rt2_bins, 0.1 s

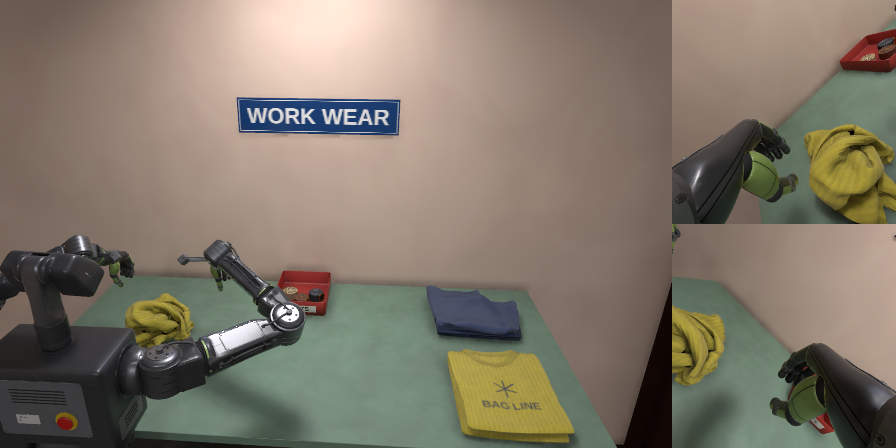R 536 -208 226, 21 4 -98, 95 22 21, 31, tips 15 24 124, 21 70 125, 4 70 125, -12 70 122, -27 72 109. L 537 110 227, 21 -4 -98, -96 19 -21, 31, tips 15 -24 124, 21 -70 126, 4 -70 125, -12 -70 122, -28 -72 109. Base. Camera -830 -663 994, 93 6 -37, 6 -100 0

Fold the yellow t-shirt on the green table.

0 128 128 127 128 128 129 139 128 127 128 128 129 128 128 129 128 128 129 128 128 129 128 126 128 128 129 129 125 138 128 129 128 128 126 128 128 127 128 128 126 128 128 127 128 128 128 128
